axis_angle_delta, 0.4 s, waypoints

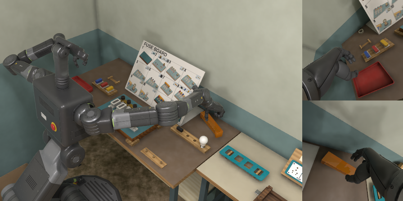R 686 -412 72, 0 0 -100, 93 -36 0, 58, tips 15 10 124, 24 83 125, 6 83 125, -10 40 66, -22 39 60. L 361 406 173, 0 -1 -100, -100 0 0, 31, tips 15 -24 124, 24 -70 126, 7 -70 125, -10 -41 66, -21 -39 59. Base. Camera -507 -1193 1272, 53 58 -62, 74 -67 1

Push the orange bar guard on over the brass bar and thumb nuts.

right position: 0.0 0.5 -3.0; rotation: 0.51 -0.43 -0.74 0.7; gripper: 5.3; thumb: 0.0 0.4 0.0; index: 0.0 -0.3 0.0; middle: 0.0 -0.3 0.0; ring: 0.0 0.0 0.0; little: 0.0 0.0 0.0
left thumb: 0.0 0.1 0.0; index: 0.0 0.0 0.0; middle: 0.0 0.1 0.0; ring: 0.0 0.0 0.0; little: 0.0 0.0 0.0
base: 0.0 0.0 0.0
